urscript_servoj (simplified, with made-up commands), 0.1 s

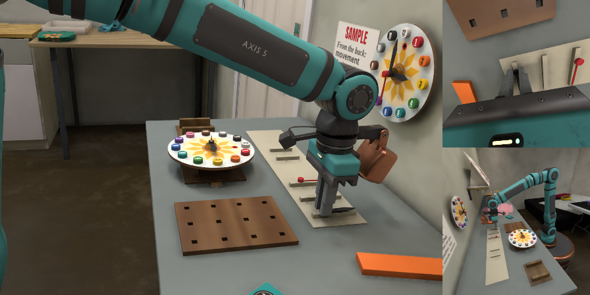R joints 0 5 108 0 66 6, 682 -1 25, 1 0 -100, 11 99 1, 12. Base. Camera 288 -531 414, 30 86 -41, 95 -31 5
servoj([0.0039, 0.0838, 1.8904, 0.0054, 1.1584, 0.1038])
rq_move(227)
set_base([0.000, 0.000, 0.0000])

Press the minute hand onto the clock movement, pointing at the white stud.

servoj([-0.0301, 0.0522, 1.8811, 0.0050, 1.1990, 0.1381])
rq_move(254)
